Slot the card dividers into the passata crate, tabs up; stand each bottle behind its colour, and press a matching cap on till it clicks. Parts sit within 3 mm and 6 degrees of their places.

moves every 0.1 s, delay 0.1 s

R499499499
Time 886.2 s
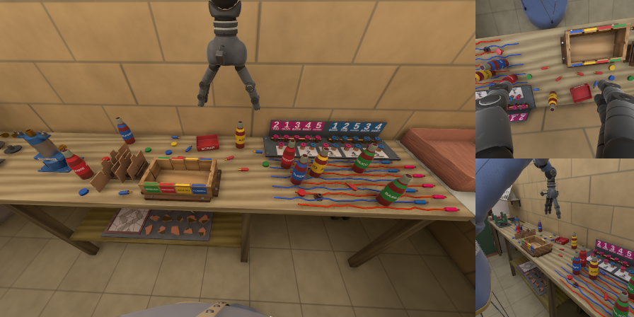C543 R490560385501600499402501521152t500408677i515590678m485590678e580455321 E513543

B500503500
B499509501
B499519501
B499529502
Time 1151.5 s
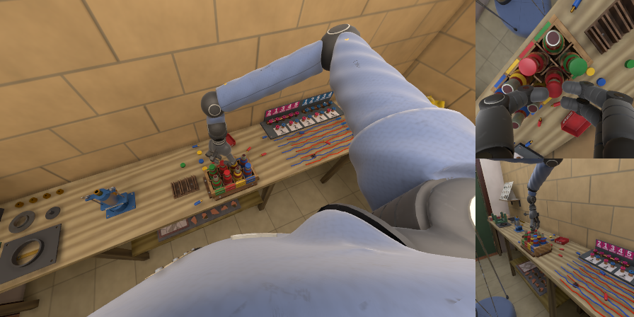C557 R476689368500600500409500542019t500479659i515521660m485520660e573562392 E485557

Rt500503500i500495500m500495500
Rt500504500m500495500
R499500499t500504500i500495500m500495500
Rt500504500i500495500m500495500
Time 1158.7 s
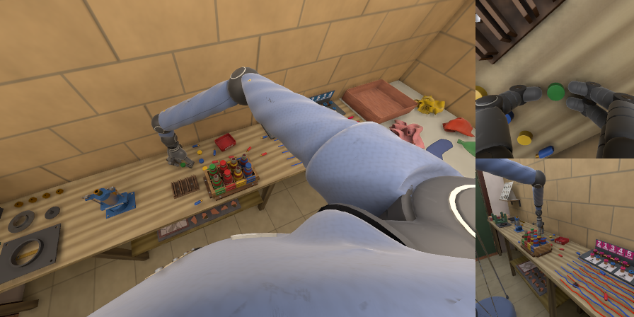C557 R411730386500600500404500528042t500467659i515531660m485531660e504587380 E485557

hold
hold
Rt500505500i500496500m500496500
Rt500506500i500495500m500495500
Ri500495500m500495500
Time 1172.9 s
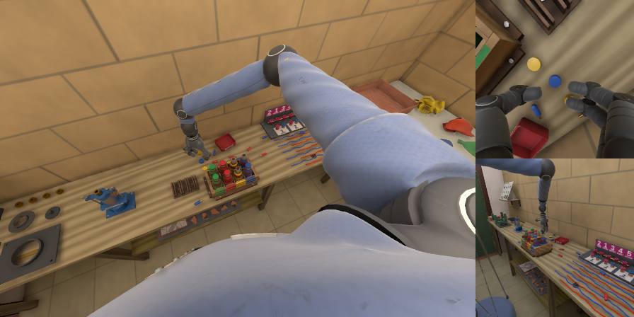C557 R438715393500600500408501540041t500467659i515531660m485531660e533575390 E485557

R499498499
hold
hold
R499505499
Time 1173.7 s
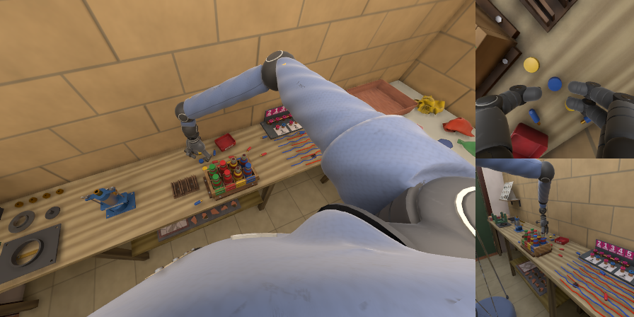C557 R438722394500600499408501540041t500467659i515531660m485531660e532579389 E485557

R500519499
R499512498e495508497
R499507498e496504498
R499502499
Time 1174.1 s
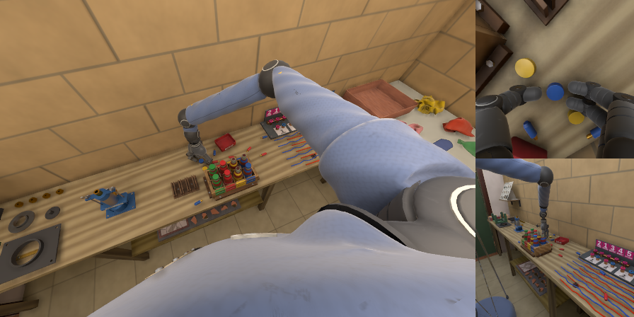C557 R438730393501600499408501540041t500467659i515531660m485531660e530585387 E485557

hold
hold
hold
Rt500506500i500495500m500495500
hold
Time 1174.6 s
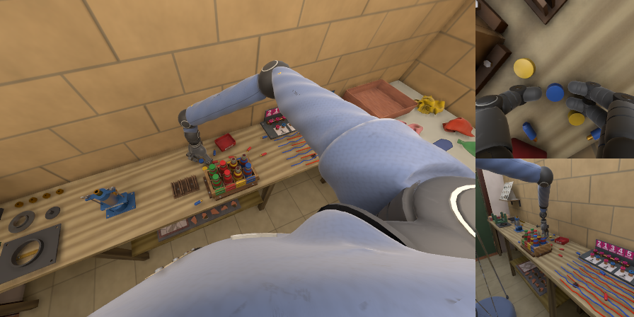C557 R438730394500600500408501540041t500467659i515531660m485531660e530585387 E485557

Ri500495500m500495500
Rt500503500i500495500m500495500
Ri500495500m500495500
Rt500502500i500495500m500495500
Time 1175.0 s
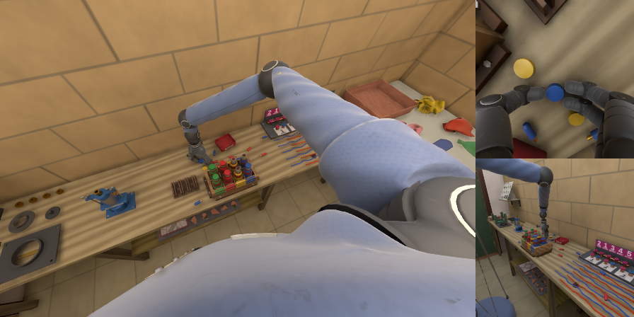C557 R438730394500600500408500540029t500474659i515524660m485524660e530585387 E485557

Rt500503500i500495500m500495500
Rt500504499i500495500m500495500
Rt500499499i500495500m500499500
Rt500501498i500499499m500499499
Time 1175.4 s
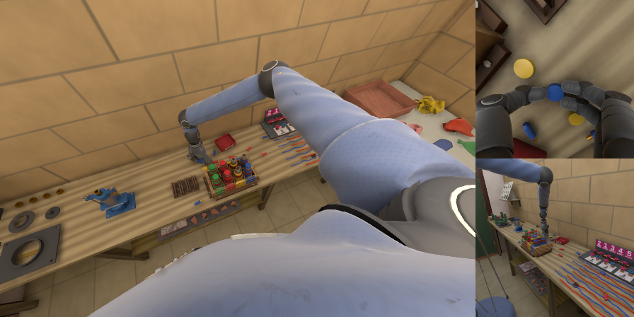C557 R438730394500600500408500540022t500475659i515520660m485520661e530585387 E485557

Rt500504498i500498498m500497498
Rt500506498i500498498
Rt500504499
Rt500505499i500496499m500496499
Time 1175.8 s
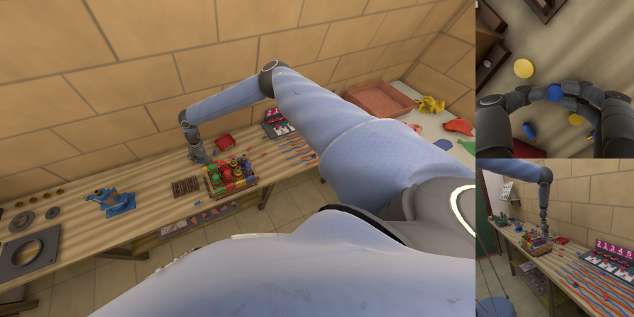C557 R438730394500600500408500540022t500476658i515520660m485520660e530585387 E485557

hold
Ri500496498m500495498
hold
R500497499i500495498
R500491499
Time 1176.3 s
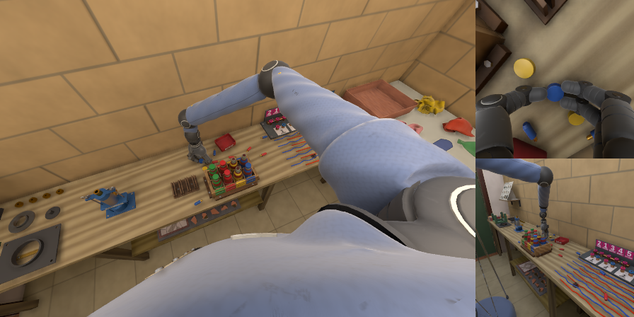C557 R438730394500600500408500540021t500476659i515520660m485520660e530585387 E485557

R499481499t500505498
R499471498
R502461497500499500500i500495497e508476507
R506453497m500494497e513471508
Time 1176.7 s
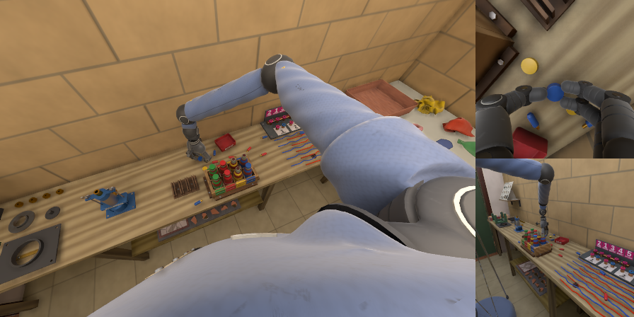C557 R438721393500600500408500540021t500476659i515520660m485520660e532581389 E485557

R515452496500499500500i500494497e522470508
R527458493e532474507
R536464491500499500500e539475506
R540467490
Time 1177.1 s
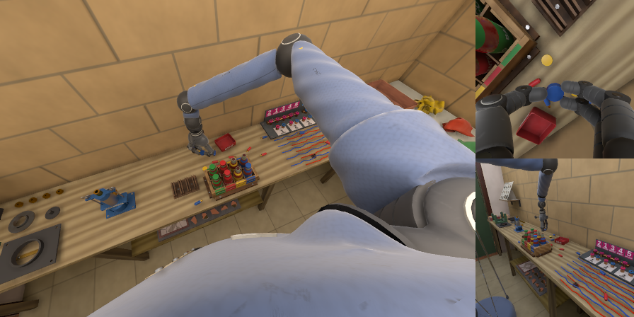C557 R445705392500600501408499539021t500476659i515519660m485520660e542568392 E485557

R540467490499498499500
R540467490499498499500
R540468490e543477498
R541470490499499500500e545478496
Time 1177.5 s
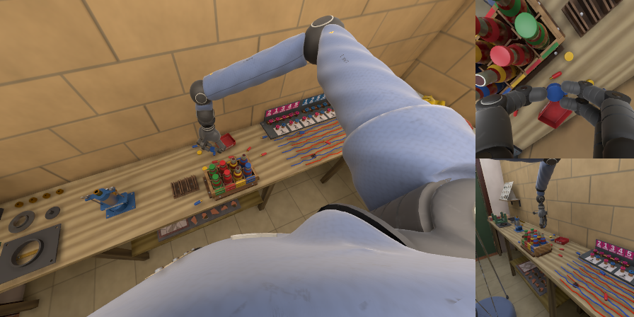C557 R464689388499600501407499536021t500476659i515519660m485520660e560558394 E485557

R544476489499498500500e546483494
R548486488e548490492
R549491489500499499500
R549495489500499499500
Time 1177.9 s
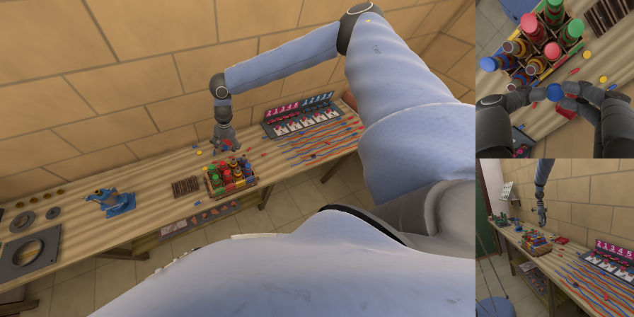C557 R484680384498600501406498535021t500476659i515519660m485520660e581550392 E485557

R544496489
R537498489499499500500e539498487
R526498493
R516498496
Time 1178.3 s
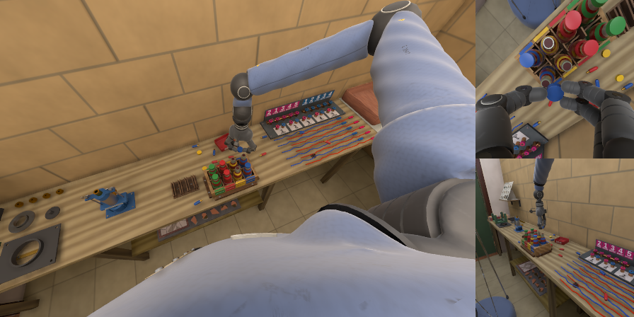C557 R501679381498600501406498533021t500476659i515519660m485520660e599549386 E485557

R508499497500500499500
hold
hold
hold
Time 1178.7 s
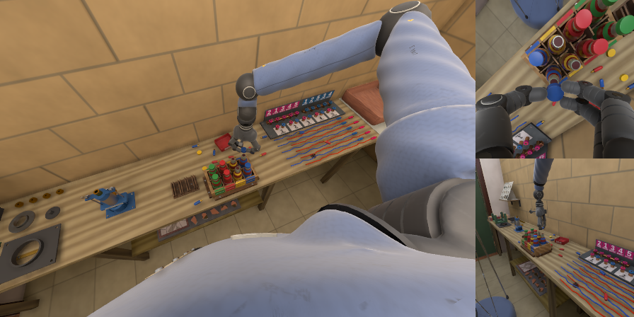C557 R504679380498600500406498533021t500476659i515519660m485520660e604548385 E485557

R500498498
hold
hold
hold
R499505499
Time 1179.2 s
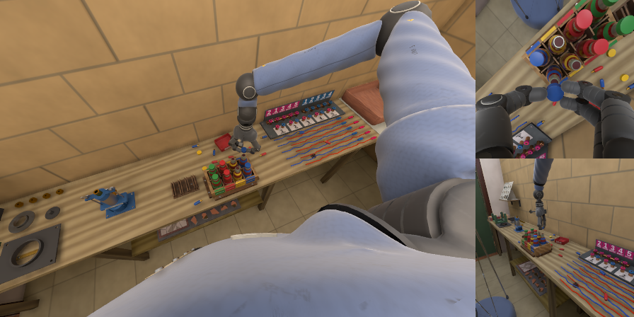C557 R505679380499600500406499533021t500476659i515519660m485520660e604548385 E485557

R499513499
R499520498
R500523498
R500519499e500511500
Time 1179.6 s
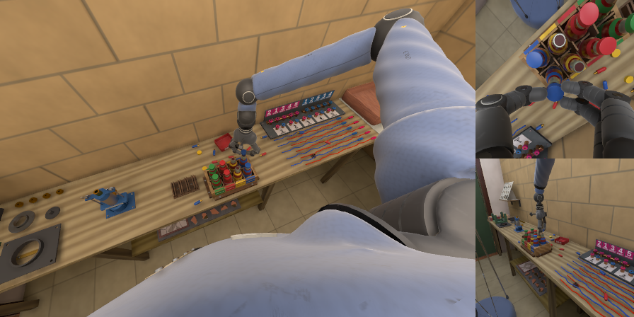C557 R505686380499600500406499533021t500476659i515519660m485520660e603552385 E485557

R499512498
R498507498
R499505498
R499502499
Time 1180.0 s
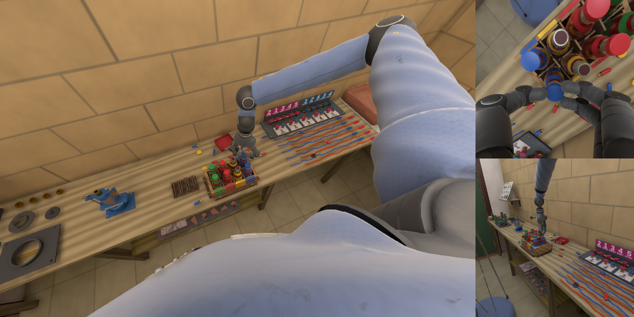C557 R505691380499600500406499533021t500476659i515519660m485520660e602555385 E485557

hold
hold
Rt500504499i500495497m500495497
R500497499t500501500i500498499m500498499
R500495499t500499500i500501500m500501500
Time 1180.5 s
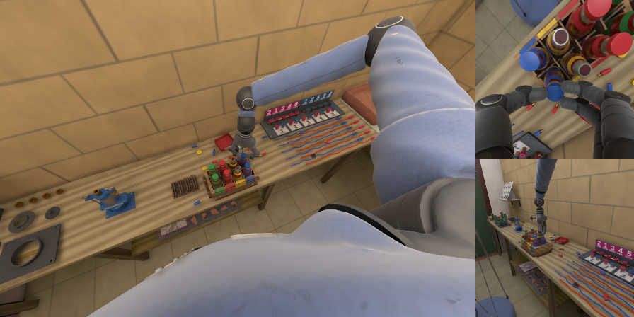C557 R505692380499600500406499533021t500476659i515519660m485520660e602556385 E485557

R499494498t500498500i500502500m500502500
R499492498t500497499i500504500m500504500
R499491499t500496500i500505500m500505500
Rt500498500i500505500m500505500
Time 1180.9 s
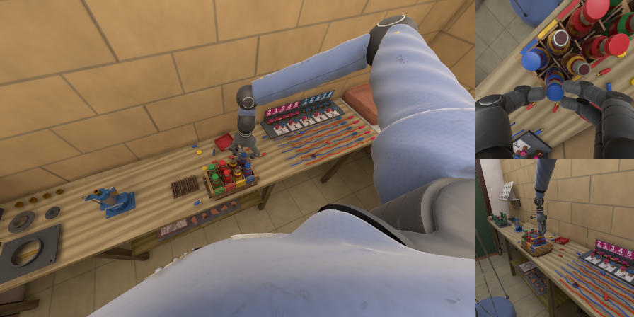C557 R505690380499600500406499533025t500474659i515521660m485522660e602555385 E485557

Rm500503500
Rt500501500
hold
R499498498
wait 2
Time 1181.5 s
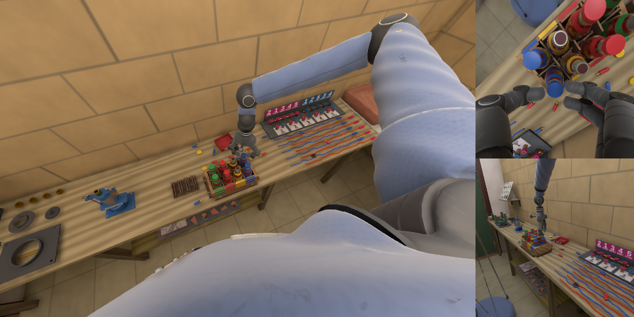C557 R505689380499600500406499533031t500472659i515526660m485526660e602554385 E485557

hold
R498499499500500499500t500505500i500494500m500494500
R498499499500500498500
R498499499t500505500
R499499499t500503500i500494500m500494500
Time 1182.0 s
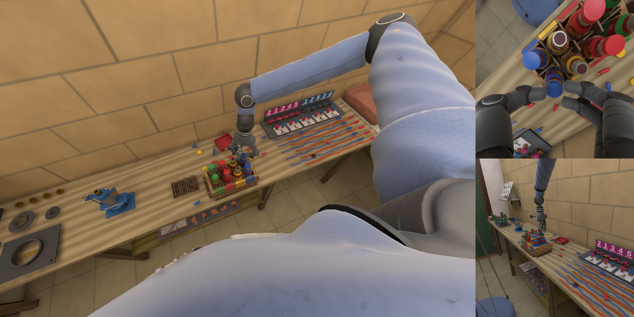C557 R504689380500600500406500533023t500477659i515522661m485521660e601554386 E485557

Rt500502500i500494500m500494500
Rt500503500i500494500m500494500
Rt500504500i500494500m500494500
Rt500504500i500494500m500494500
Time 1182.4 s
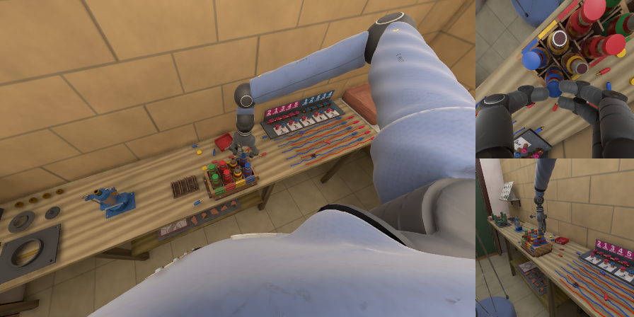C557 R504689380500600500406500533013t500480659i515515661m485515661e600554386 E485557

R499499499t500504500i500494500m500494500
Rt500504500i500494500m500494500
Rt500505499
Rt500505499i500497499
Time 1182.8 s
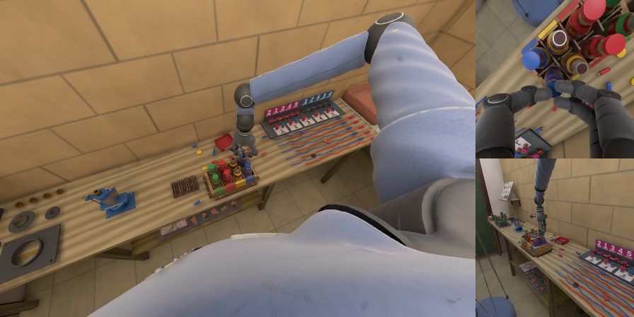C557 R504689380500600500406500533001t500485659i515508661m485508661e600554386 E485557

Rt500505499m500499499
R499500498t500504500
Rt500500499m500499499
R499500499t500503498i500496498m500496498
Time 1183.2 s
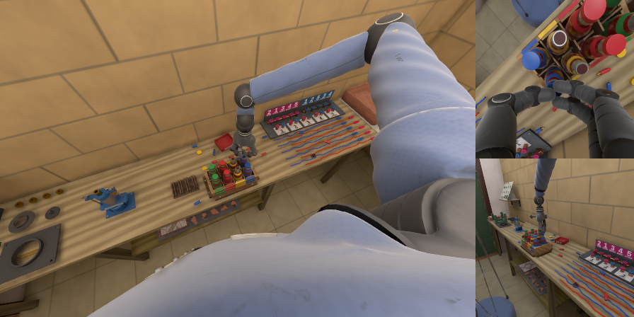C557 R504689380500600500406500533000t500490658i515506660m485506660e600554386 E485557

R499500499t500507495i500493496m500493496
R500501499t500510494i500491495m500491495
R500502499t500507496i500494497m500494497
R499502499t500502499i500498499m500498499
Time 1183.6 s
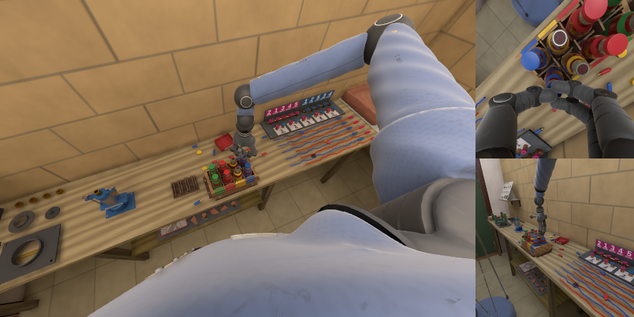C557 R504690380500600500406500533000t500493656i515503658m485503658e600555386 E485557

R499504499t500499501i500501501m500501501
R500506499t500502499i500499499m500499499
R500508498t500507496i500495497m500495497
R499511499t500508496
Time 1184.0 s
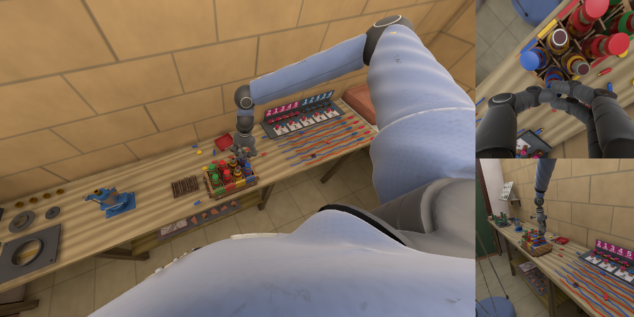C557 R504691381500600500406500533000t500492655i515503657m485503657e600555386 E485557

R500512499
R500513498
hold
R501512498
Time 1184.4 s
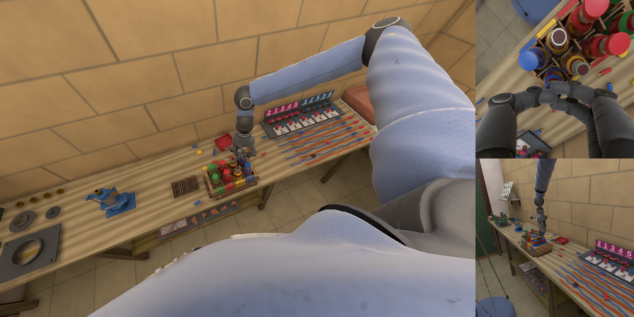C557 R504691381500600501406500533000t500493653i515502655m485502655e600556387 E485557

R501509498
R501505498e500500500
R501501498e500497500
R500499498e504500499
R500499498
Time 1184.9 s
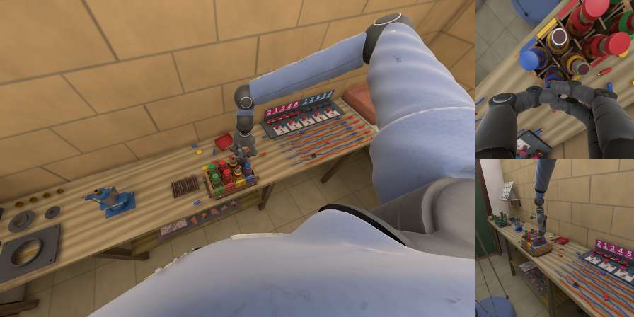C557 R504690381500600500406500533000t500493654i515502656m485502656e600554387 E485557

hold
hold
hold
R499494498i500495498m500495498
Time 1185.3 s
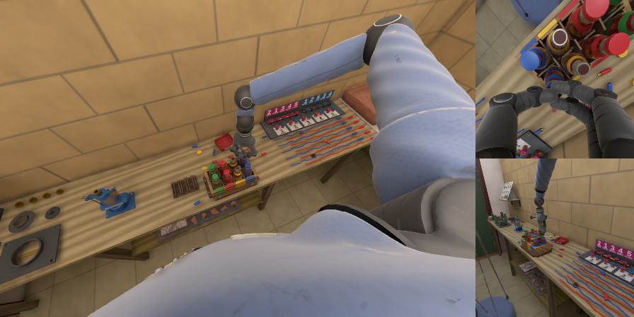C557 R504691380500600500406500533000t500493655i515503657m485503657e600555386 E485557

R499487499t500499499i500503500m500503500
R497476500t500486503i500514502m500514502
R492469501499499500500t500476504i500520502m500520502
R479475506499498500500t500478504i500524502m500524502e484485506
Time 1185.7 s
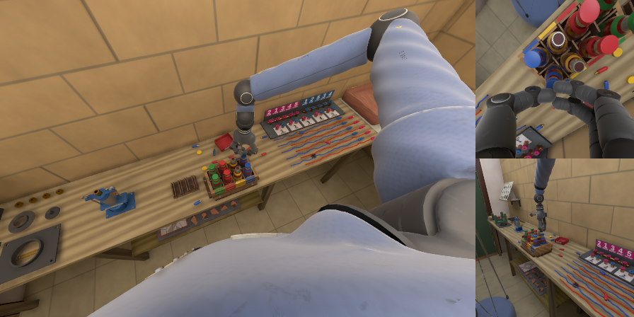C557 R504684380500600500406500533001t500486657i515510658m485510658e601552385 E485557

R466488513500497500500t500485502i500517501m500517501e469491511
R455499518500496499500
R451506520500495499500
R450511520500495500500
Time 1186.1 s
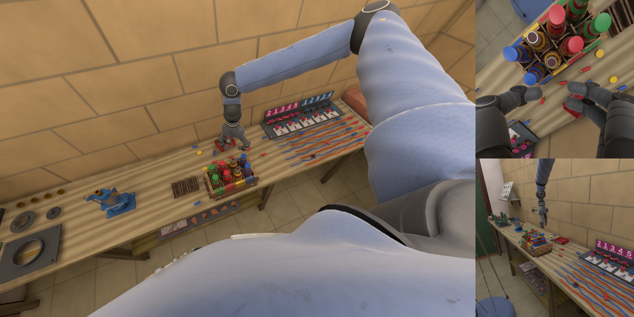C557 R489681387501600499404501528040t500467660i515530660m485530660e589549390 E485557

R452514519501494501500t500500499e455511508
R454517518501494501500t500501499e454512507
R454520518501494501500e453516505
R454522518501494500500e453519503
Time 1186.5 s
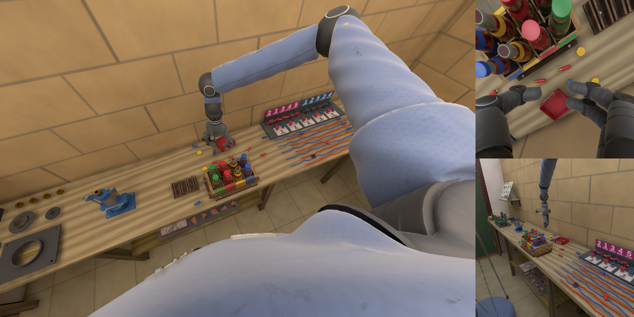C557 R469687395501600499402501520041t500467659i515531660m485531660e568551393 E485557

R453521519501494501500e452516501
R455524518501494501500
R455522519502494501500
R456525517501495500500
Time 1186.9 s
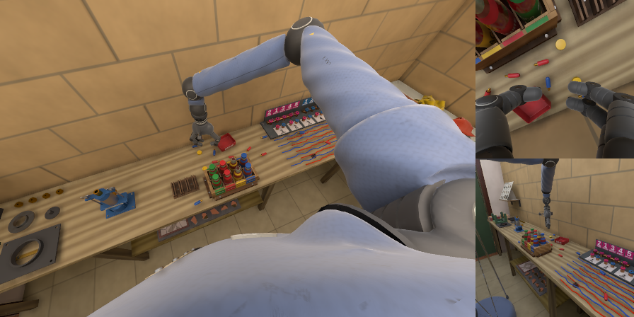C557 R449697403501600499401501511041t500468659i515531660m485531660e547559394 E485557

R459525516501496500500
R471527512502497501500e463521493
R483528507502498501500
R493522503
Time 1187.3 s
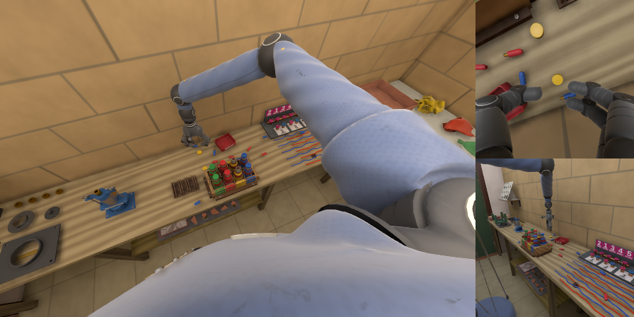C557 R435707409501600499400501506041t500468659i515531660m485531660e528567391 E485557

R499513500
R500506499
R500501499
hold
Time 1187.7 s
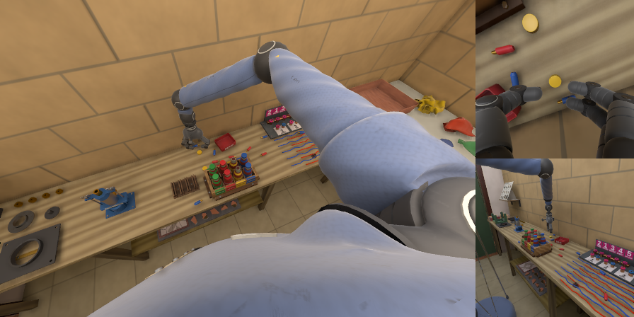C557 R433714410500600500400500505041t500468659i515531660m485531660e525572389 E485557

hold
hold
hold
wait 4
R500504499
